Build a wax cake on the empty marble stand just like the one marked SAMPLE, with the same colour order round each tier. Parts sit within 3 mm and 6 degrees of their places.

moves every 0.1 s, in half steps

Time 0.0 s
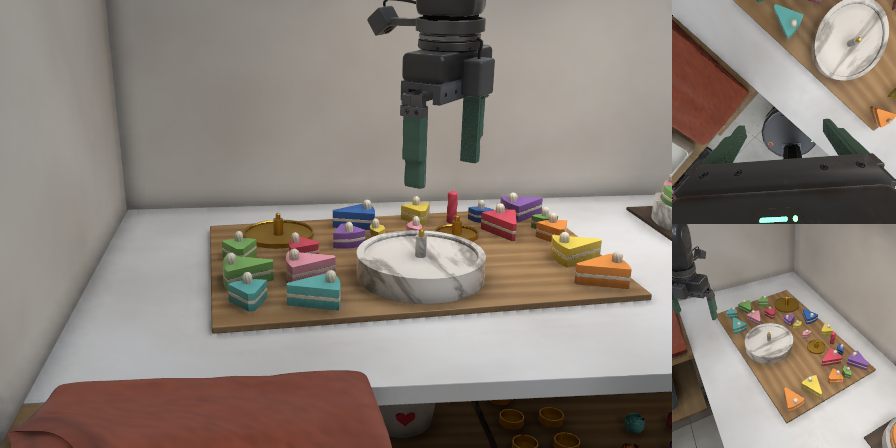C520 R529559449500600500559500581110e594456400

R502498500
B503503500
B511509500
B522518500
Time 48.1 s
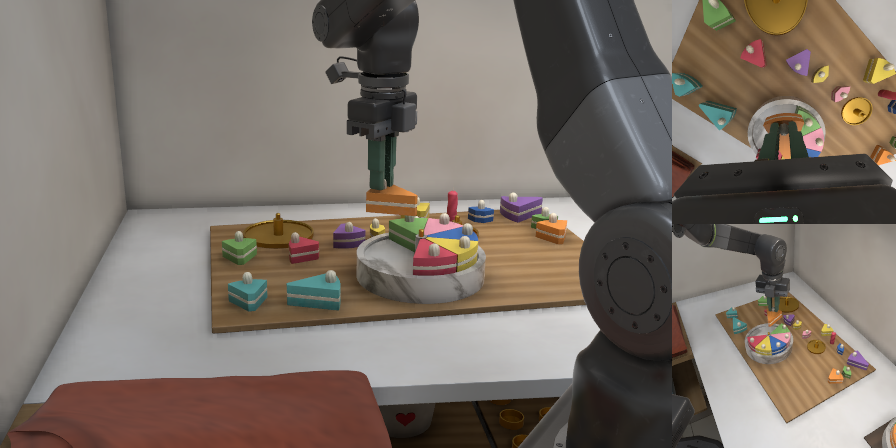C520 R516584515500600500559500581013e538473442

R500504498500498500500
R501498498
hold
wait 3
R501498496
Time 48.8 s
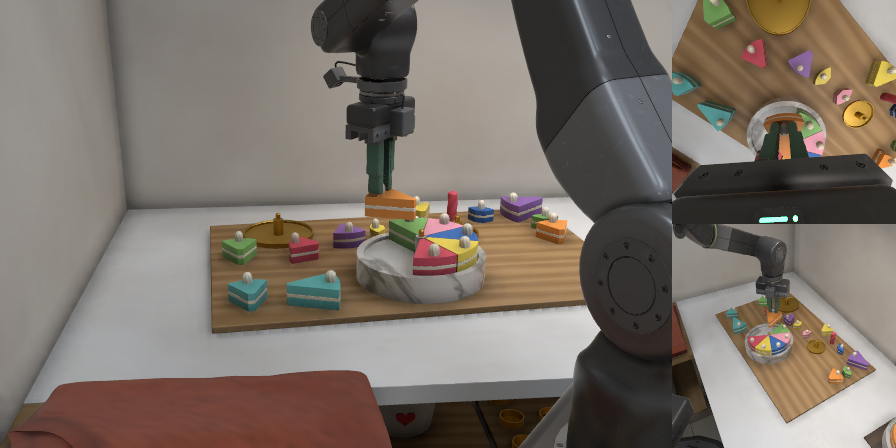C520 R516585515500600500558500581013e537474442

hold
hold
R501496498
hold
R501508498
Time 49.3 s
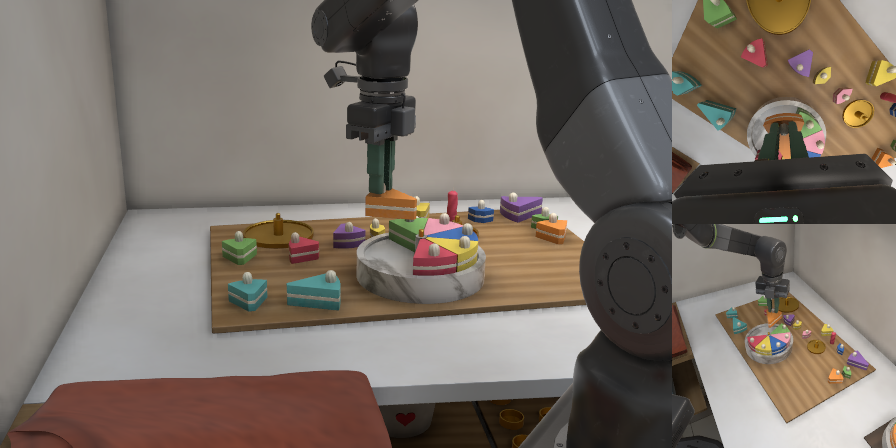C520 R516585515500600500558500581013e537473442

R501526498
R501540498
R500546498
R501538496
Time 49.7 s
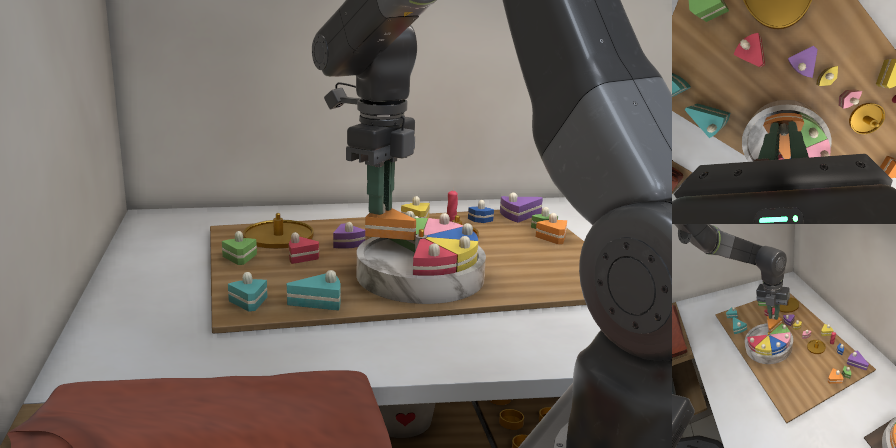C520 R516594515500600500558500581013e536476445

R505526495
R505518495
R503514495
R500508498
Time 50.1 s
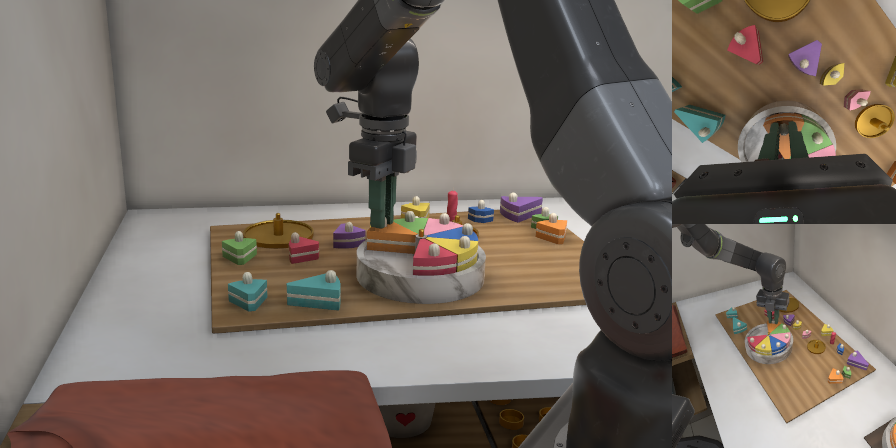C520 R517598515500600500558500581013e535478447

hold
hold
hold
R501498498500500500513
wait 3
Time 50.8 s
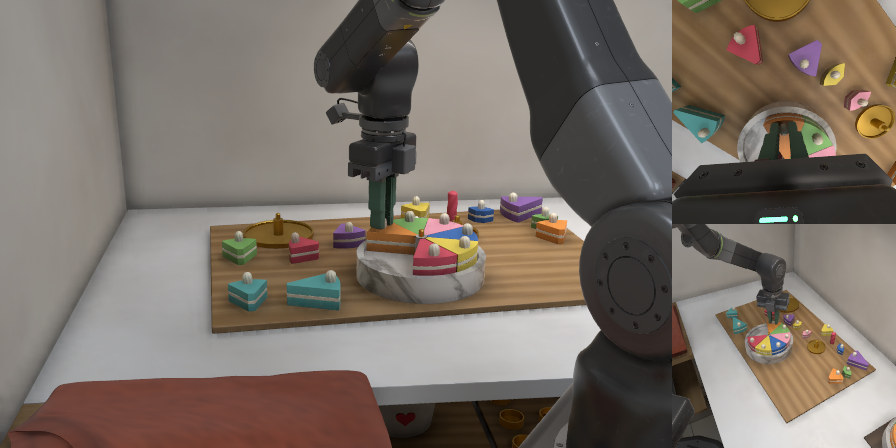C520 R517598515500600500558500581023e535478447

hold
hold
R500488498
R500470498
R507452504502496500500
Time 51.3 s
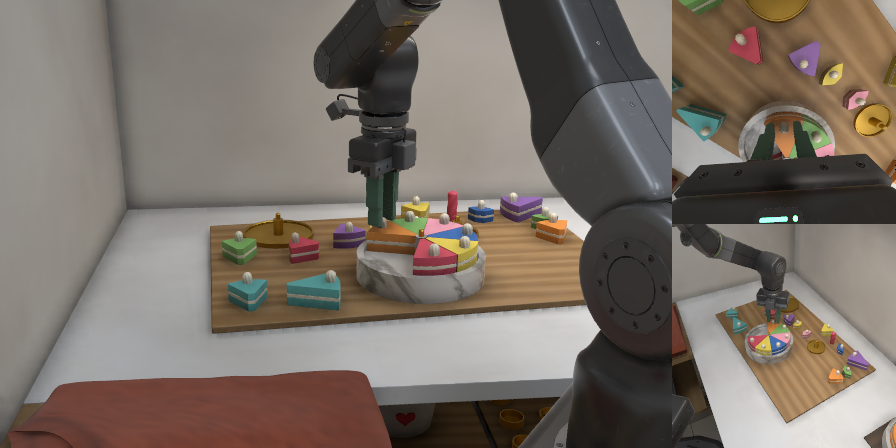C520 R516596515500600500558500581026e535477446

R520440514502490500500
R538448532500482500500
R559470552500474500500
R575496569500466500500
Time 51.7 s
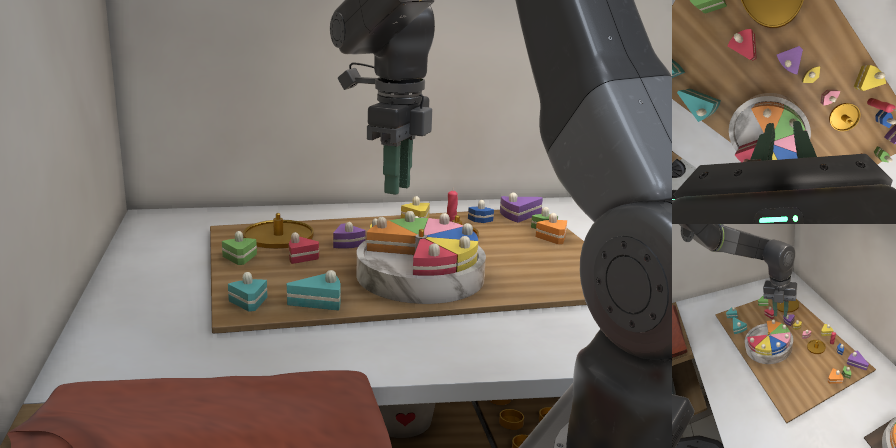C520 R524586522500600500547500588026e540475446

R586510579500460500500
R593518583500458500500
R595520583500458500500
R593520583502456500500
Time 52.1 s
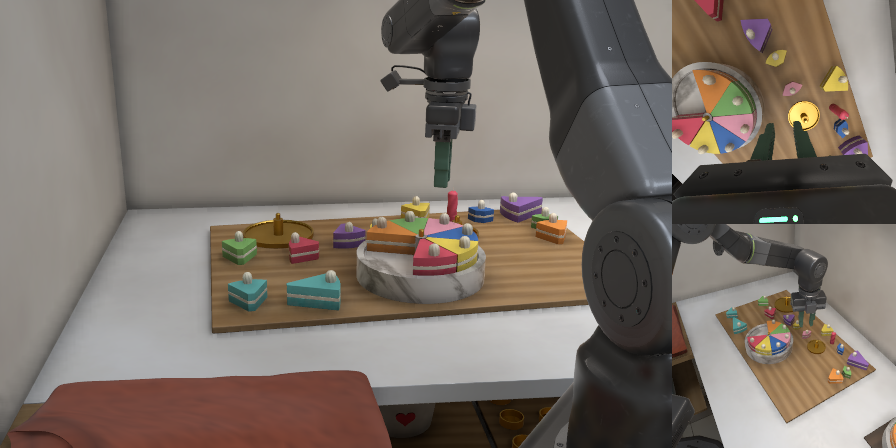C520 R544589539499600499519501598026e548484459

R591518584502456500500
R593518583502458500500
R593520583502458500500
R585520577502460500500
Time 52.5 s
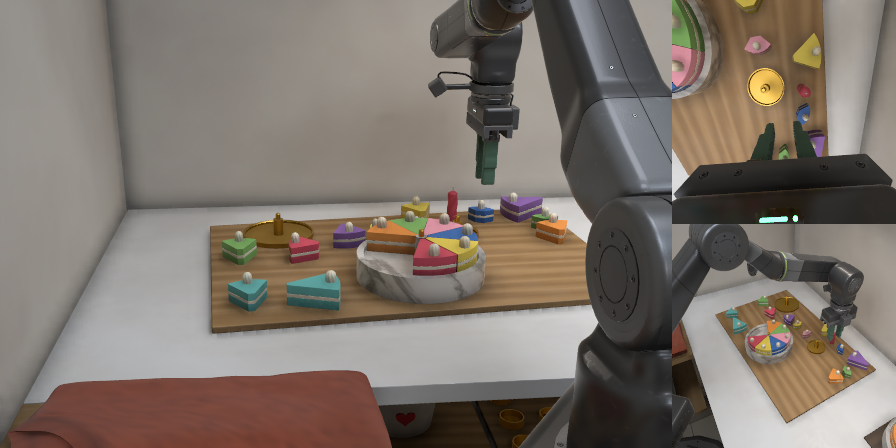C520 R564594557499600500487500599026e558497473

R575522567502464500500
R556524549502474500500
R536526531502484500500
R518518514501490498500
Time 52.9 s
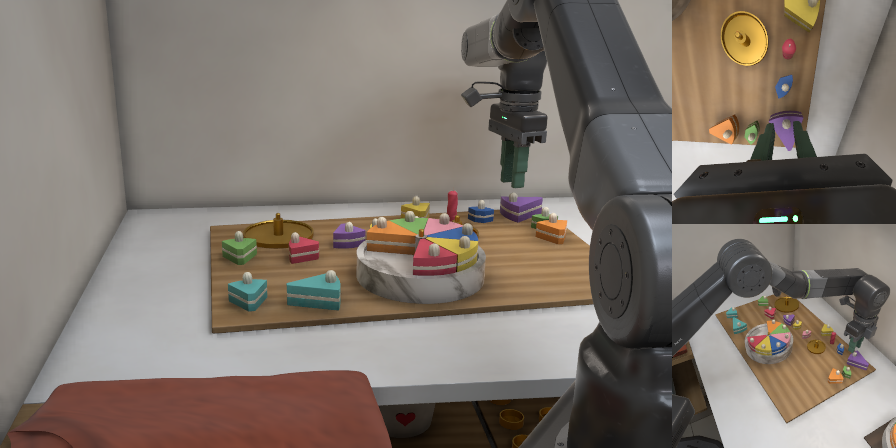C520 R576599568499600500468500595026e564510481

hold
R501500498500500500500
hold
hold
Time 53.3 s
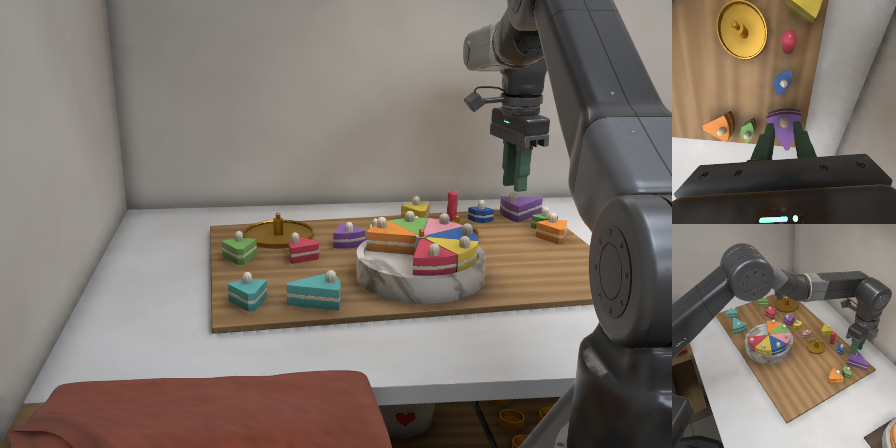C520 R577601569500600500466500594026e564512482

R500508498
R500520498
R500526498
R500522498500500500474
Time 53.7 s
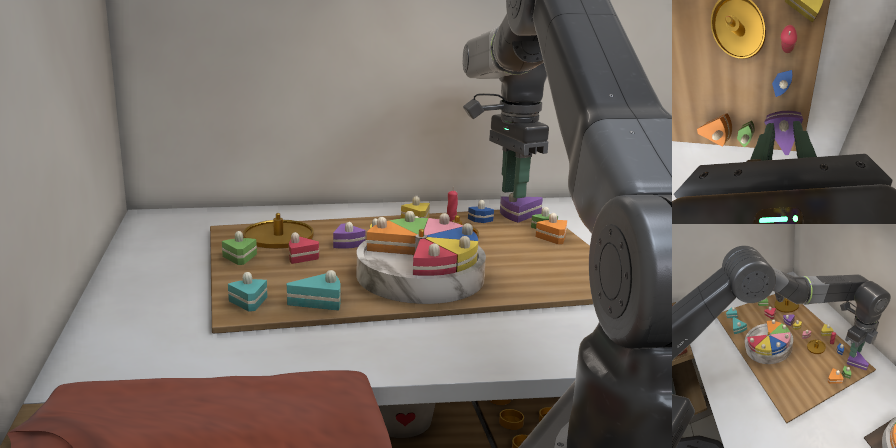C520 R577604569500600500466500594026e564514483

R501512498
hold
hold
hold
hold
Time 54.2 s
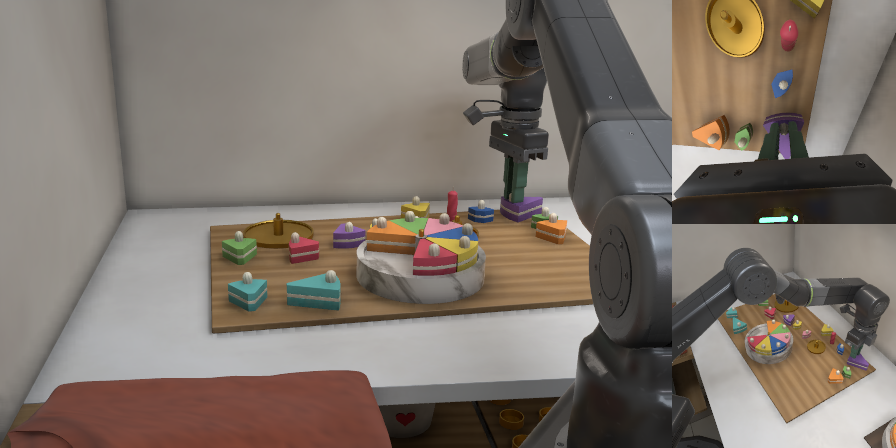C520 R577606569500600499466501594013e564515484

R499494496
R497480495
R494462491
R483446479502502500500
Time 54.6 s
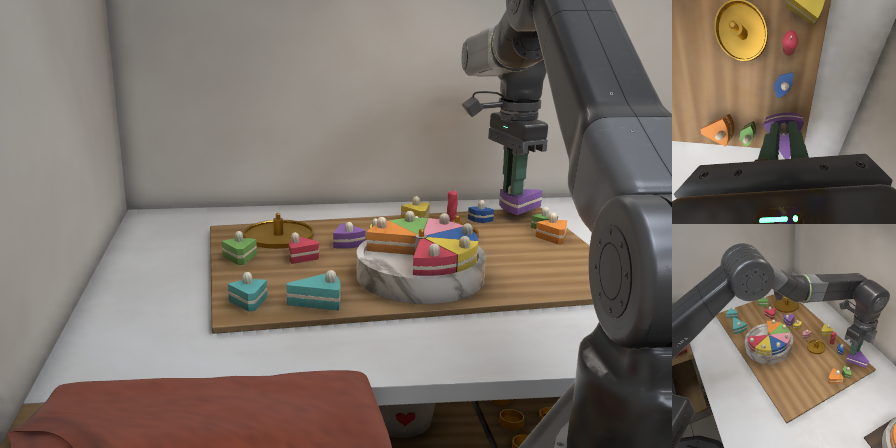C520 R576601568500600500466500594013e564512482

R469438462502504500500
R447446438500504500500
R431464422498506500500
R421474414500506500500
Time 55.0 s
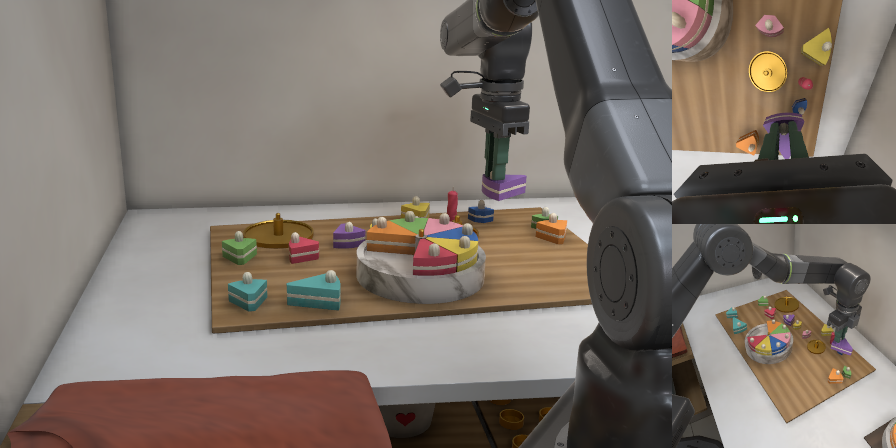C520 R564592555500600500470500595013e558497472

R420476410500506500500
R419476408498506500500
R419476408498508500500
R420476410500508500500
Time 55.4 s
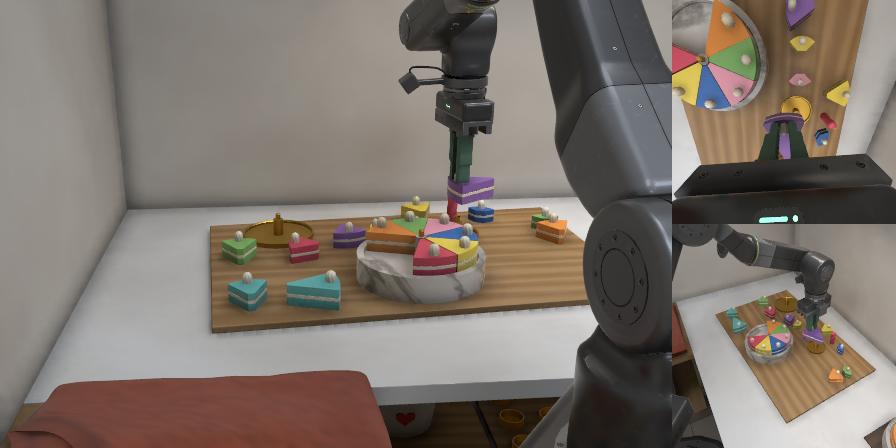C520 R546587537500600500475500597013e550483459

R420476410500506500500
R420478410498506500500
R419478408498506500500
R420478410500506502500
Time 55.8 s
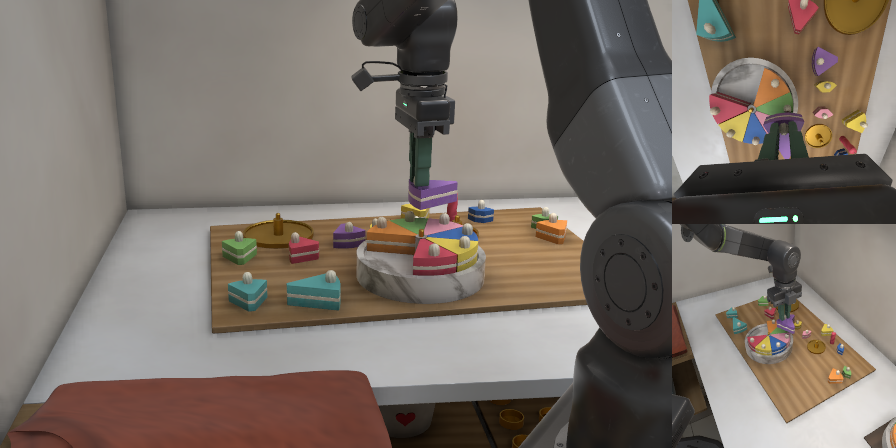C520 R528583518500600500479500598013e544473445

R422480413500506502500
R433490423498506500500
R445502439498506500500
R464514459
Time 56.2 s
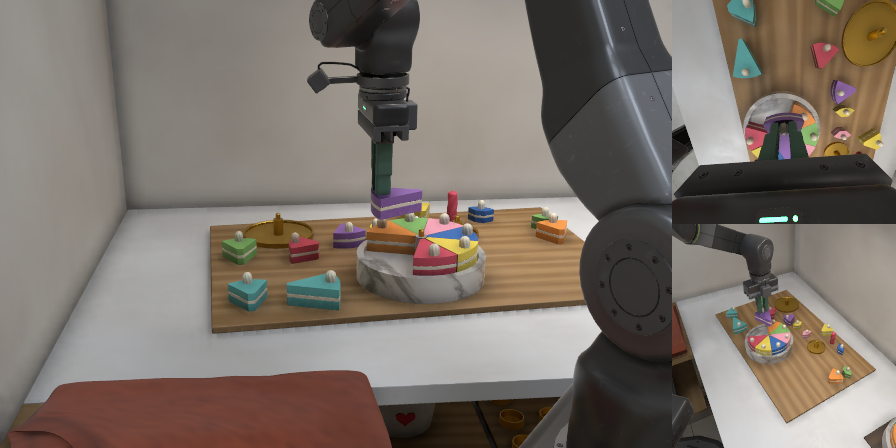C520 R514582504500600500483500599013e539468434

R480520476
R493514489
hold
R501498498
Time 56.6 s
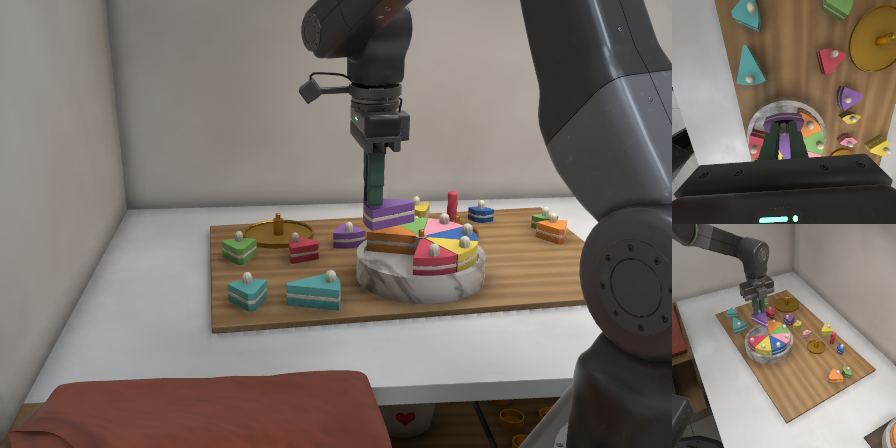C520 R513585502500600500483500599013e537468434

hold
R501502498
R501516498
R503534497
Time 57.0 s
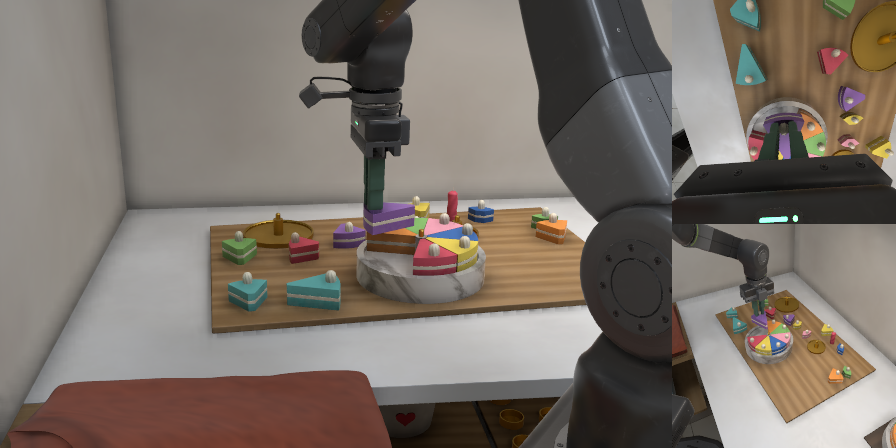C520 R513586502500600500483500599013e537469434

R501544498
R502544500
R504534499
R506522499
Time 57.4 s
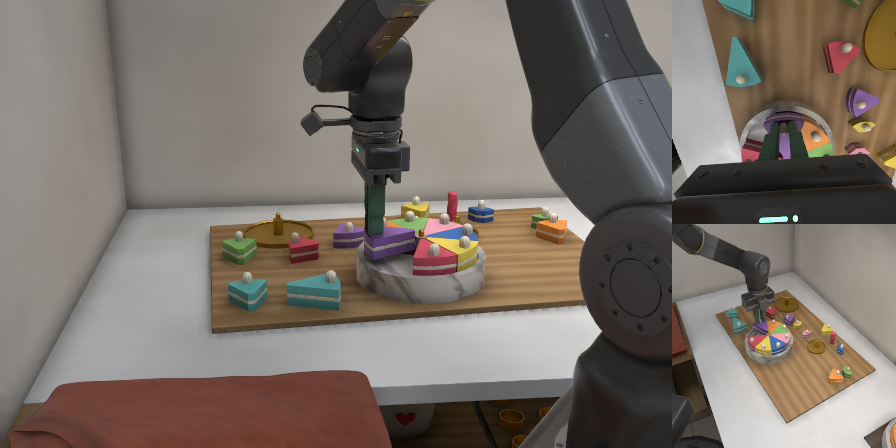C520 R513596502500600499483500599013e534472439

R505514497
R501512498
hold
hold
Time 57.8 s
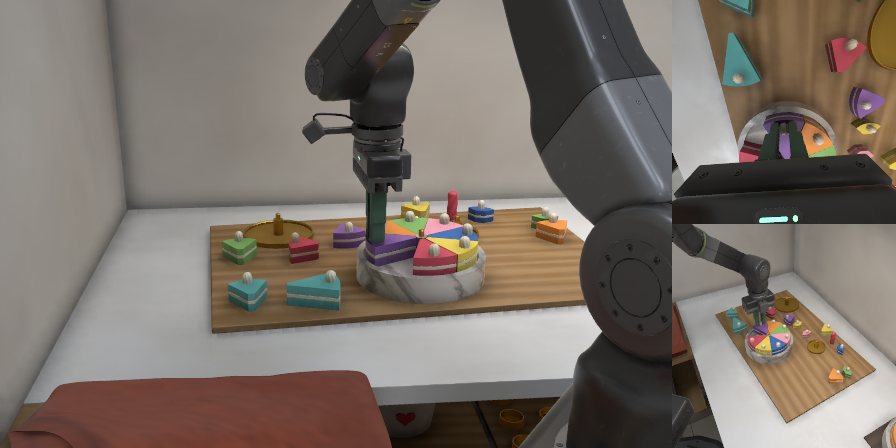C520 R514598502500600500483500599013e534474440

hold
R501498498502500500513
hold
hold
hold
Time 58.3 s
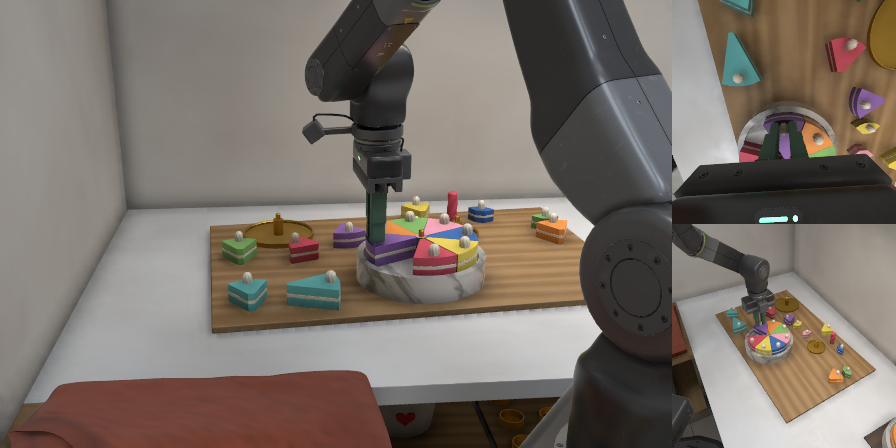C520 R514598502500600500483500599015e534473440

hold
hold
R500490498
R499472496
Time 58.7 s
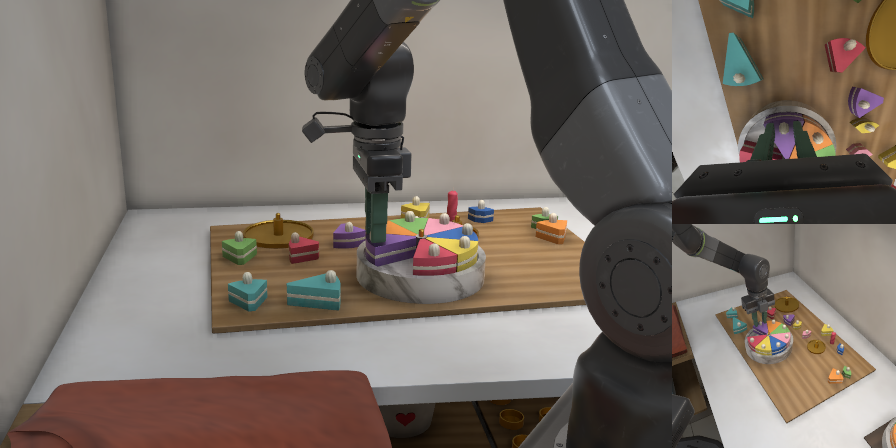C520 R514597502500600500483500599026e534473440

R493458489
R484454477
R471470464
R457498446
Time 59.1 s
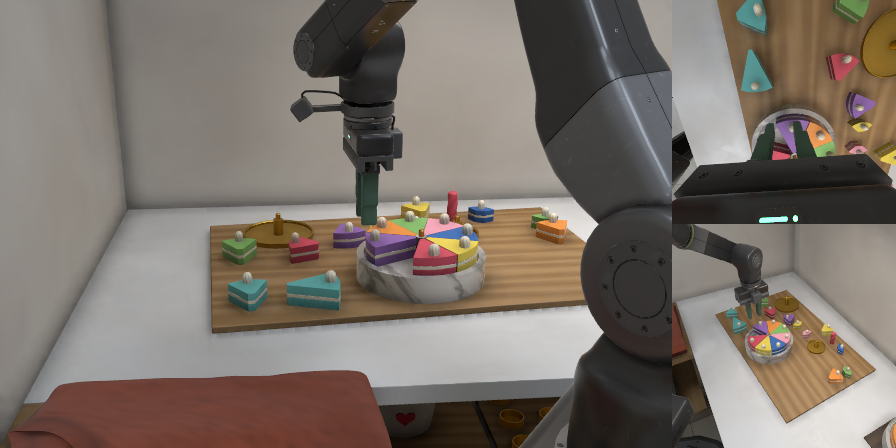C520 R509590497500600501483499599026e535469433

R449524438
R448540436
R459542448
R476536467
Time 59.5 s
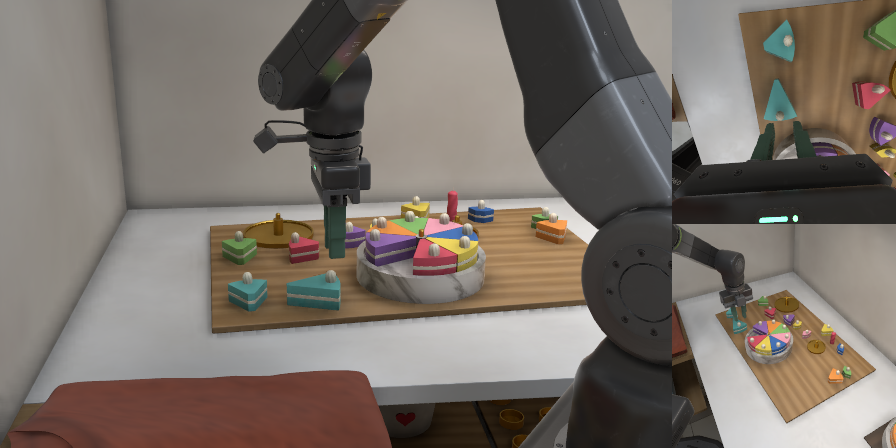C520 R499598485500600501483499599026e528470430

R490524484
R496512493
hold
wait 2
R502498500
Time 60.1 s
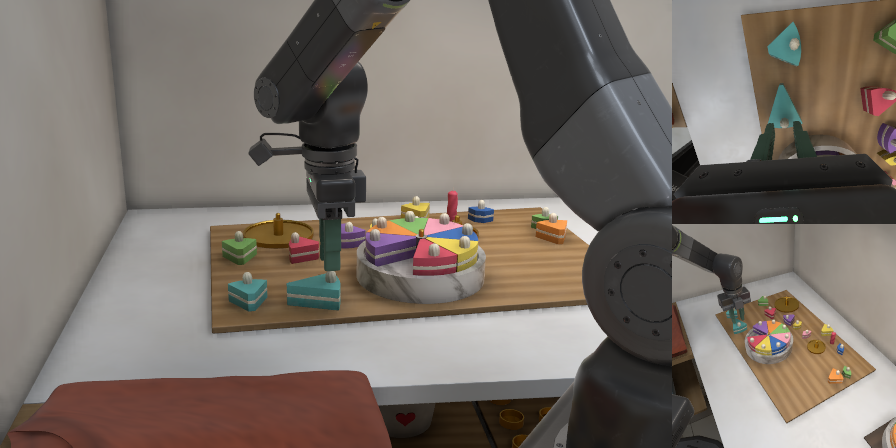C520 R498600484500600500483500599026e526471430

hold
R502498501
hold
hold
hold
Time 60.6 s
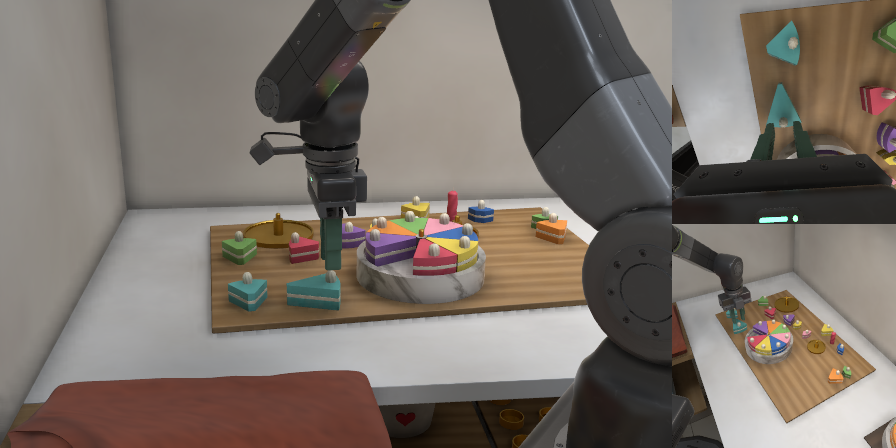C520 R498600484500600500483500599026e526471430

R500510498
R500522498
R501528498
R501524498500500500474
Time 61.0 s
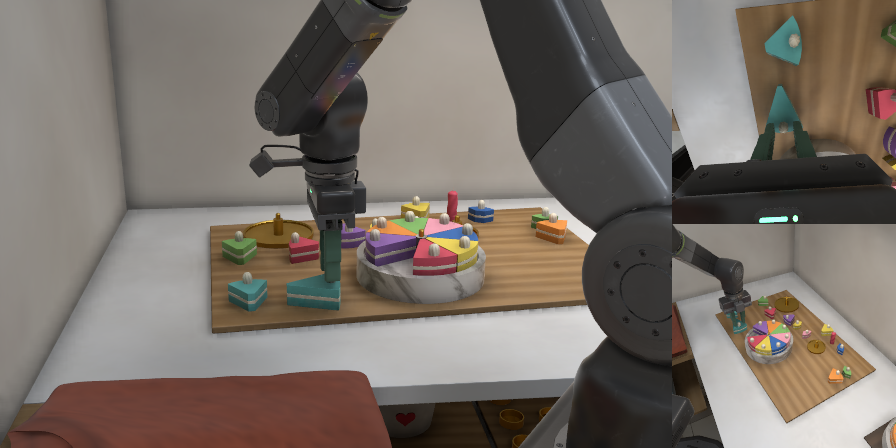C520 R498605484500600500483500599026e524473432

R501512498
hold
hold
hold
hold
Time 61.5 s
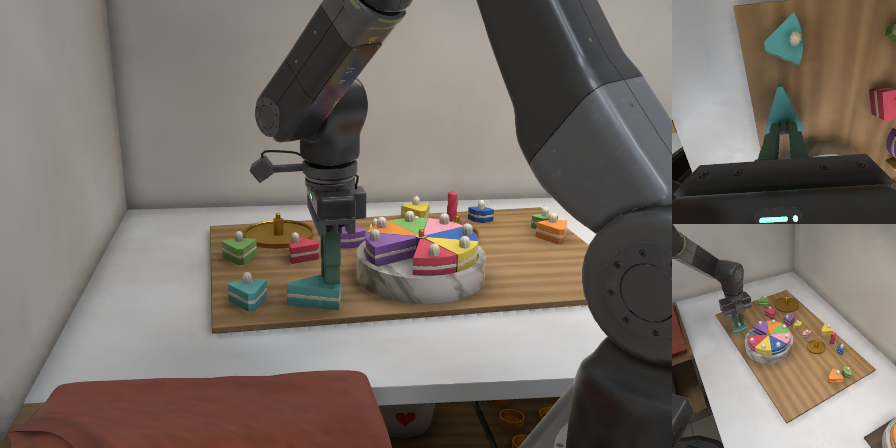C520 R498606484500600500483500599013e523474433

R501496498500502500500
R502482500500506500500
R506466501500516500500
R513454503500536500500
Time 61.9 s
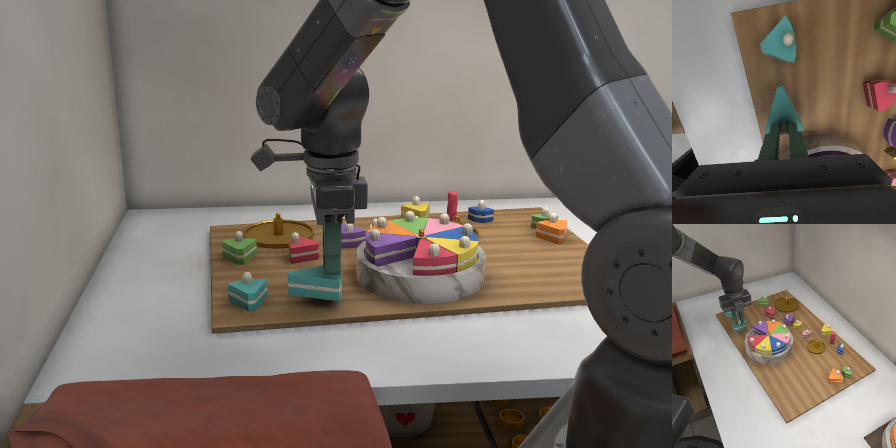C520 R499602484500600500492500600013e525472432

R519450504500558500500
R524452507500576500500
R528458508500586500500
R530466507500590500500
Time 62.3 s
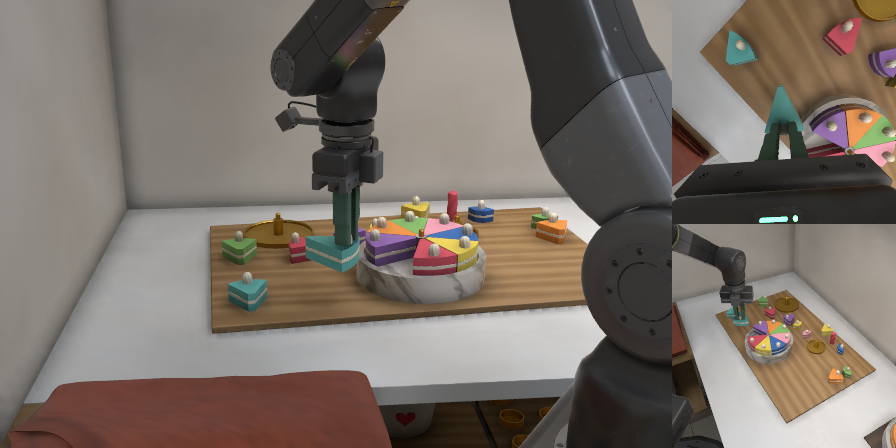C520 R504592486500600500547500588013e532468428

R530472507500592500500
R530474507500592500500
R530474507500592500500
R530472507500592500500
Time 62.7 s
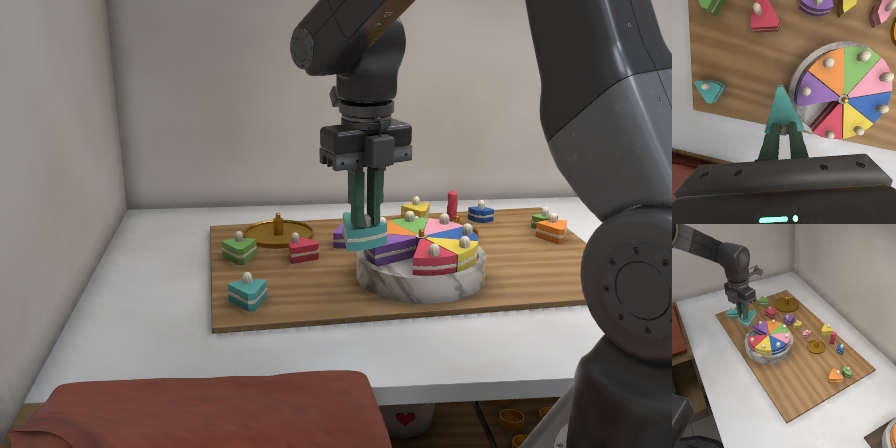C520 R510587488500600500592500538013e537465426

R532474507500592500500
R530478507500592500500
R530482507500590500500
R528488506500584500500
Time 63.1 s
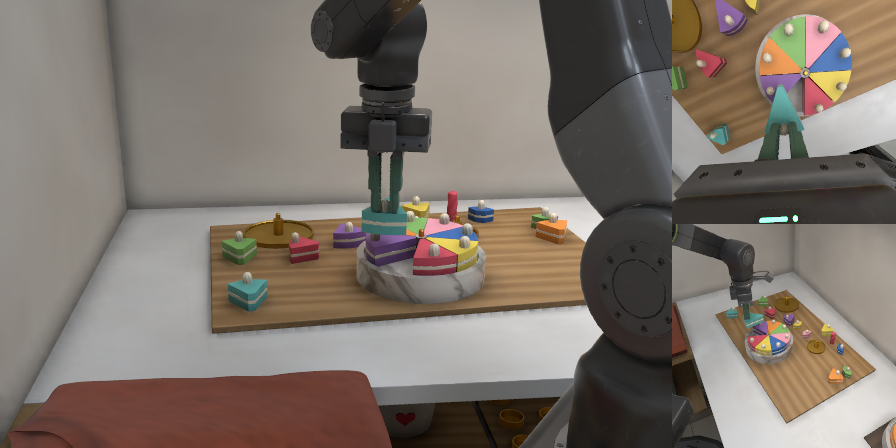C520 R517583490500600500596500473013e541463425

R524496507500572500500
R517506504502552500500
R511514502502530500500
R506512499500514500500
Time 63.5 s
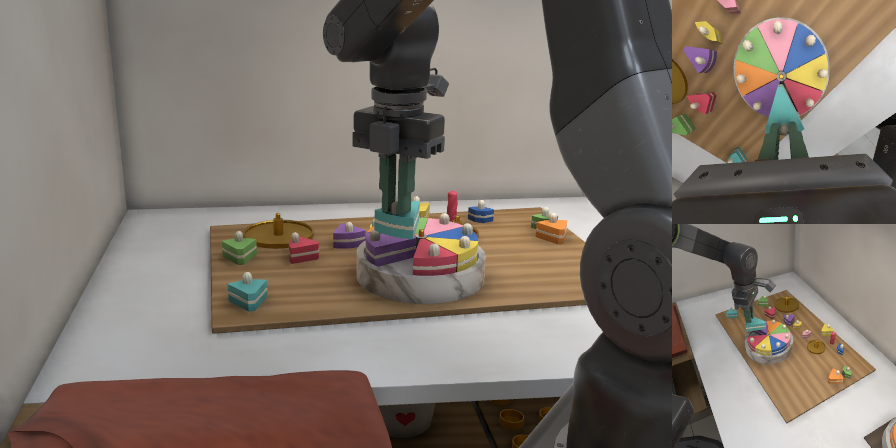C520 R520585491500600500582500443013e542463426

R501504498
hold
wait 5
R499498496
hold
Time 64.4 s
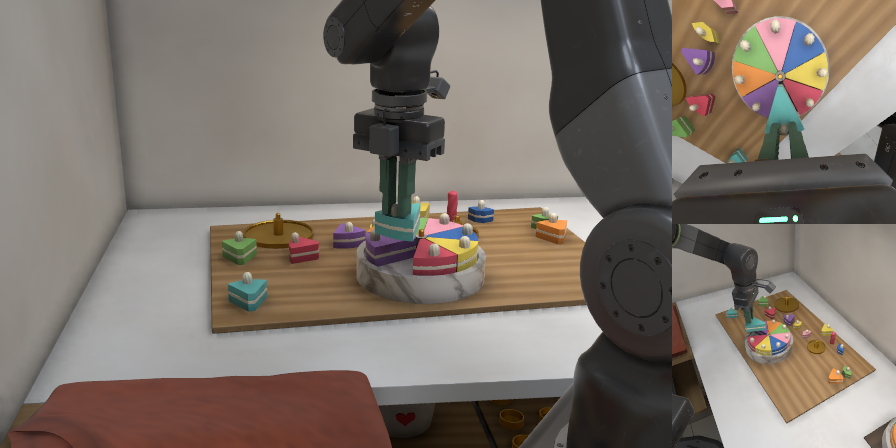C520 R520585490500600500582500442013e542464426

hold
hold
R502518500
R502536500
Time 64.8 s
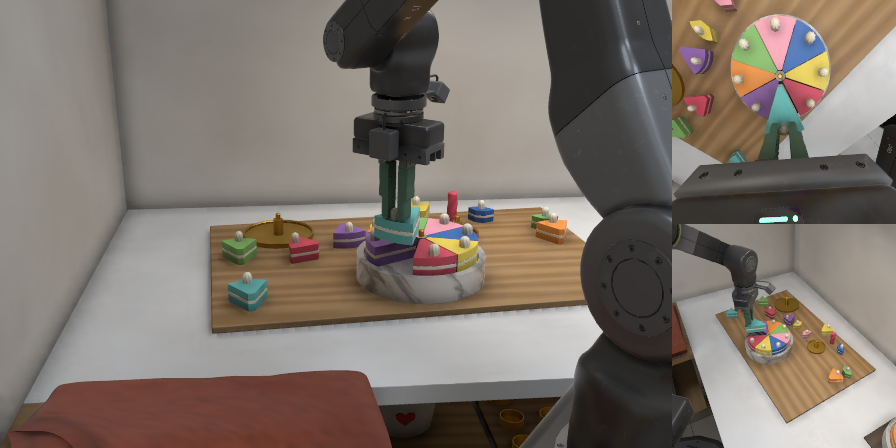C520 R520588490500600500582500442013e541464427

R501546498
R501542498
R502532500
R504522501
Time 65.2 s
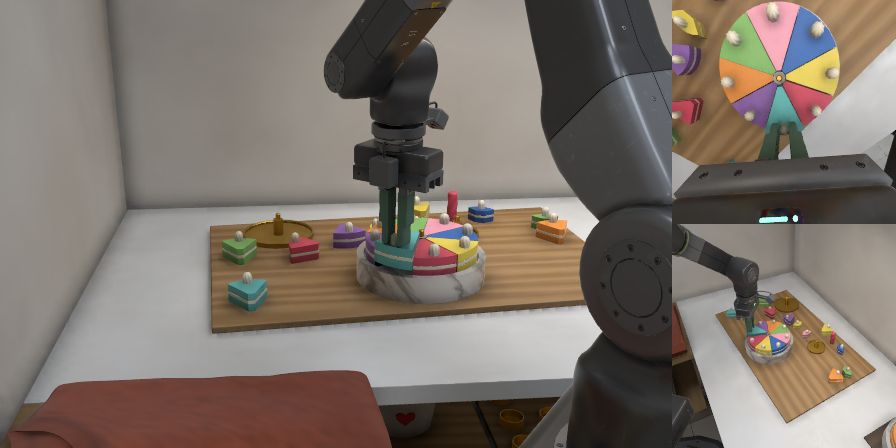C520 R520596491500600500582500442013e538467432

R502516501
R502512500
hold
hold
hold
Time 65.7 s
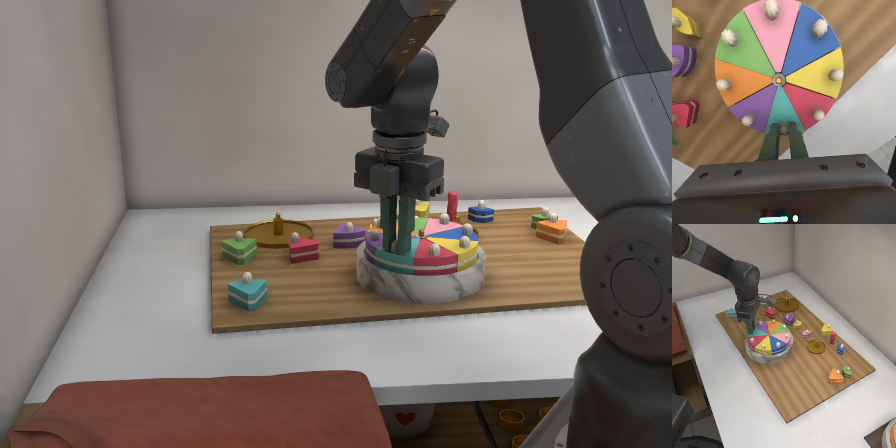C520 R520598491500600500582500442013e537469434

R500500498500502500517
hold
hold
hold
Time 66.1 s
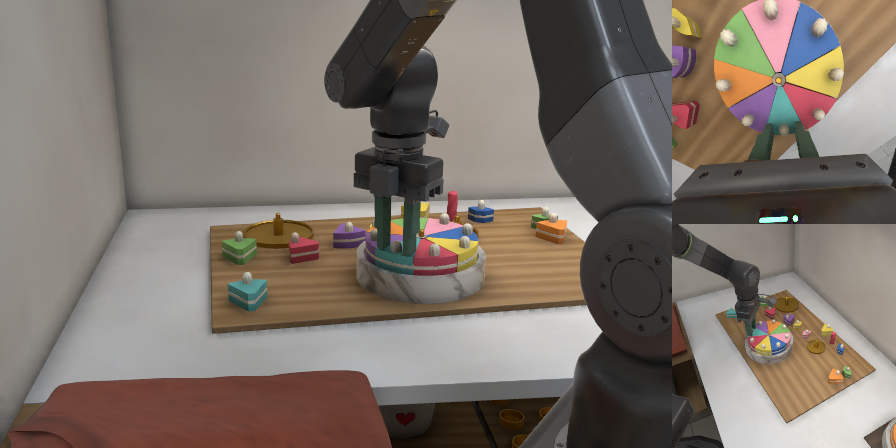C520 R520598491500600500581500441030e537469434

R501498498
hold
R501488498
R500468500
R494450508500496500500
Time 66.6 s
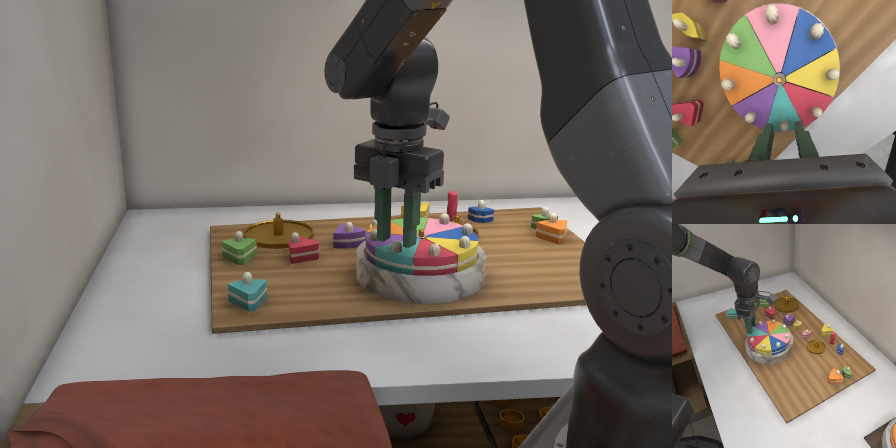C520 R520594491500600500581500442030e538468432

R484438518500490500500
R464450539500484500500
R445476564500476500500
R431502584500470500500
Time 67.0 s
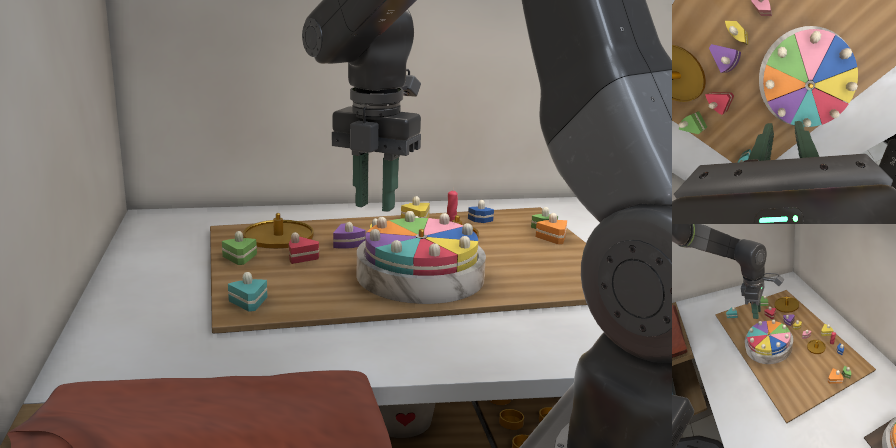C520 R511586502500600500589500454030e537468433

R423518594500466500500
R418522597502462500500
R418524597502462501500
R418524597500462502500
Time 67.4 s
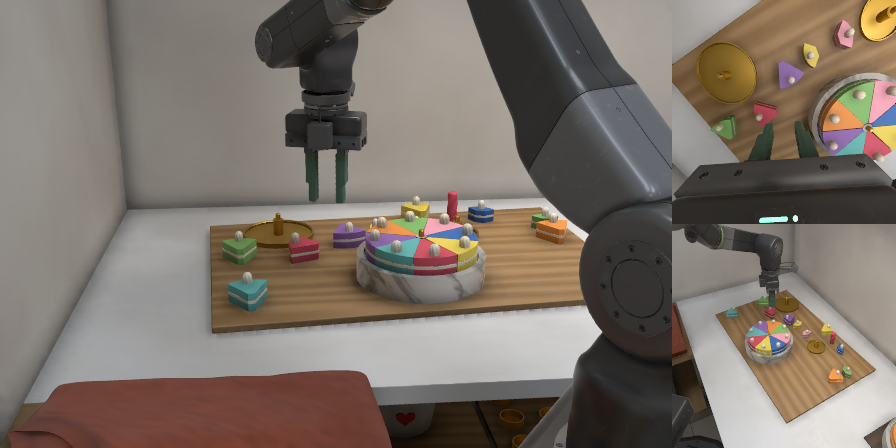C520 R494591523500600500598500479030e526483448

R418524597500464502500
R423526592502466501500
R432526579502470501500
R448526561502476500500
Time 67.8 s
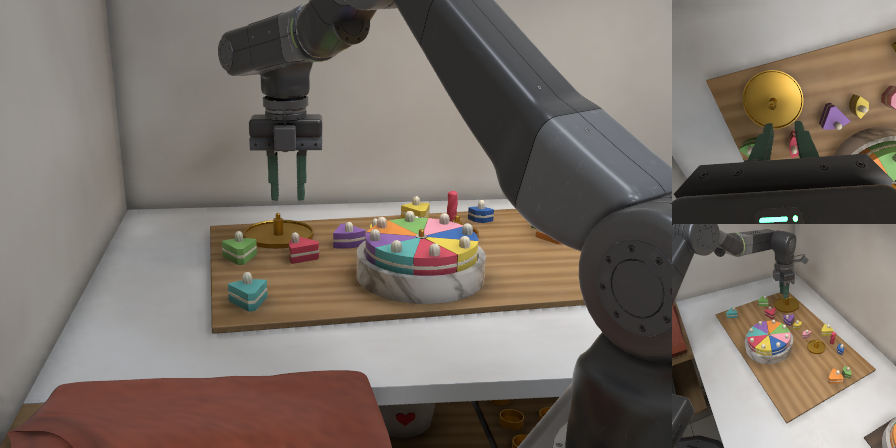C520 R480596541500600500600500501030e515504461

R466526539502484500500
R484520518500492502500
R495508505
hold
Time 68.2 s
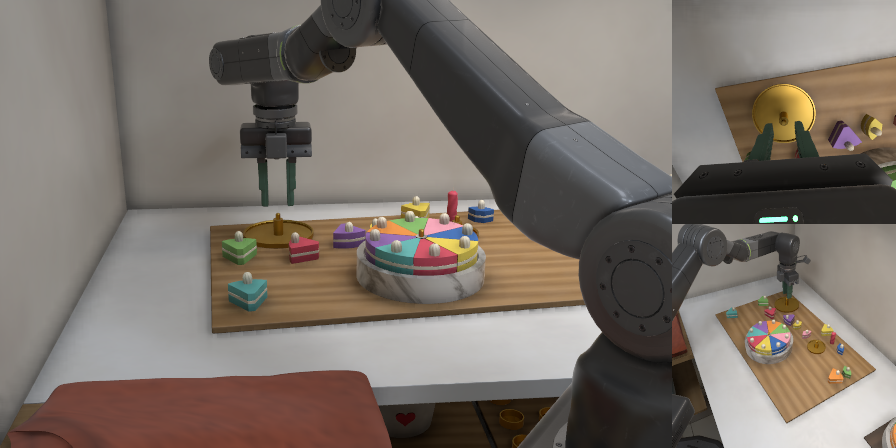C520 R476600547500600499600500509030e512514466

R500498498502500500500
hold
hold
R501512498
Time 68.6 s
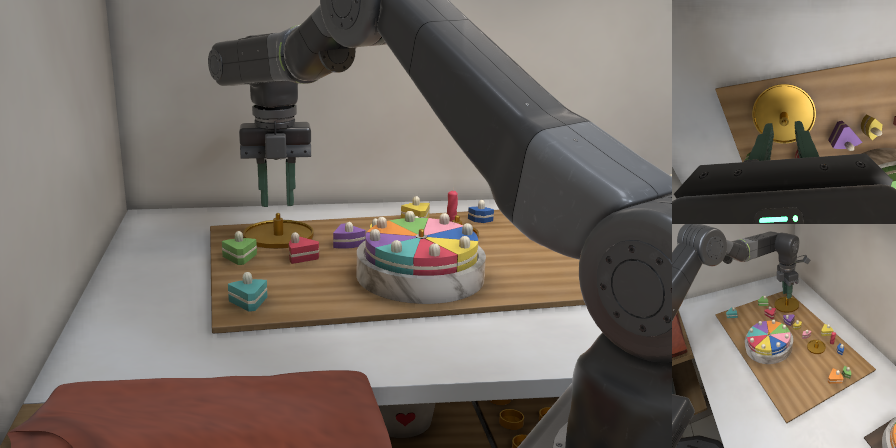C520 R476601547500600500600500509030e512514466

R501526498
R501536498
R501538498
R501536496
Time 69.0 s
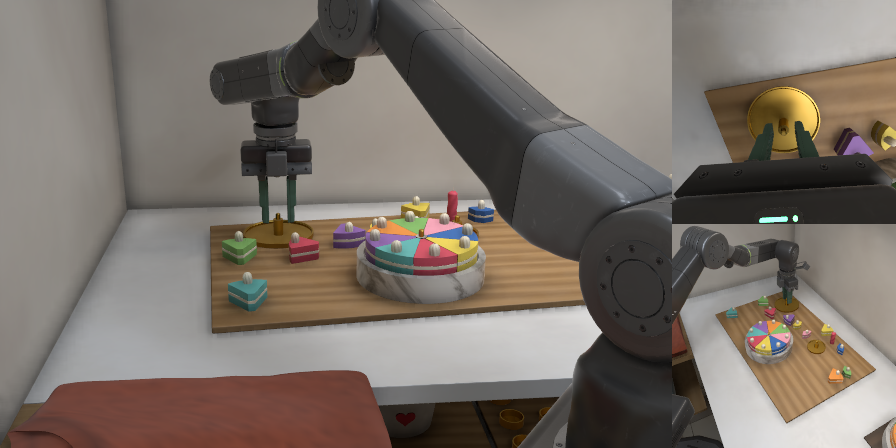C520 R476609547500600500600500509030e511517467

R499528496500500500470
R500514498
hold
hold
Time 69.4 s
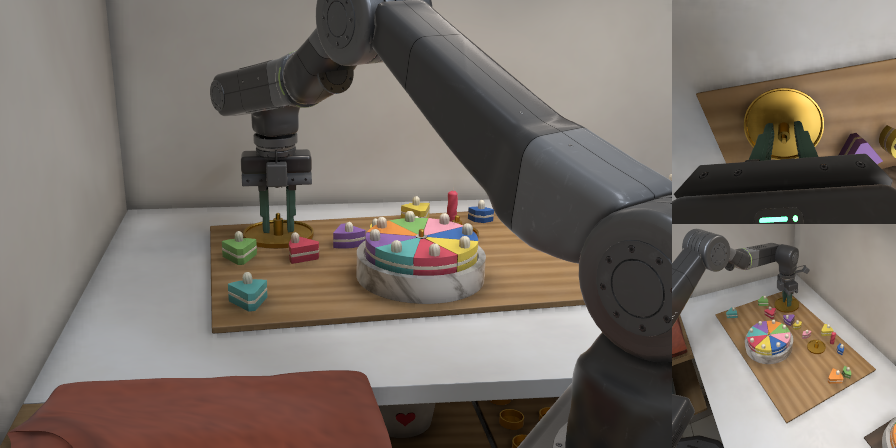C520 R476612547500600500600500509018e511519467

hold
hold
R501494496
R501478496
